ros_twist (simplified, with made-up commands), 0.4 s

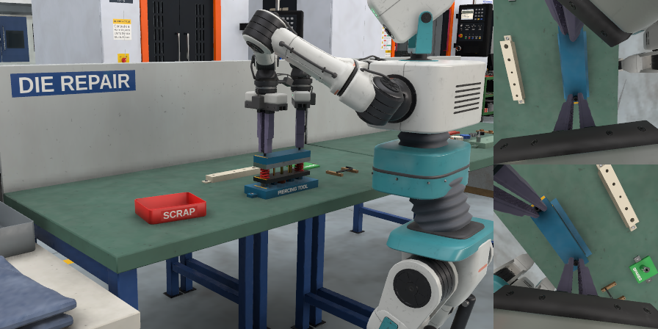R 449 -5 140, 0 -1 -100, 66 -75 0, 11. L 468 142 141, 0 0 -100, -100 5 0, 12. Base. Camera -593 1431 448, 65 -73 -21, -75 -66 1

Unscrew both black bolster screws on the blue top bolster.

right_twist: {linear: {x: -0.002, y: -0.001, z: -0.003}, angular: {x: 0.00, y: 0.00, z: 0.07}}
right_gripper: {position: 0.026}
left_twist: {linear: {x: 0.000, y: 0.000, z: -0.003}, angular: {x: 0.00, y: 0.00, z: 0.07}}
left_gripper: {position: 0.026}
cmd_vel: {linear: {x: 0.000, y: 0.000}, angular: {z: 0.000}}
